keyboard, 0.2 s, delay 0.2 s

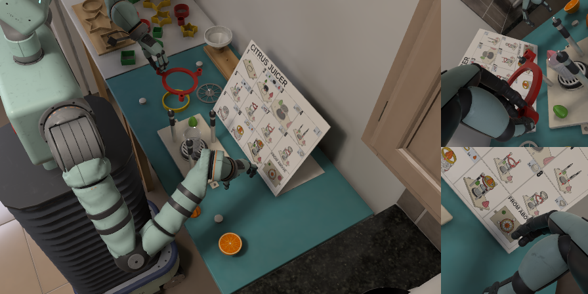R 45 1068 664, 0 100 1, 82 -1 57, 68, tips 13 -1 105, 18 79 105, 3 79 105. L -202 972 1025, 15 99 -9, -84 17 51, 8, tips 14 -24 104, 18 -49 106, 3 -43 105. Base. Camera 1999, -1 81 59, 100 1 0

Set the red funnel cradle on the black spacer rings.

L> d12 f5 s44 k1 l1 x8
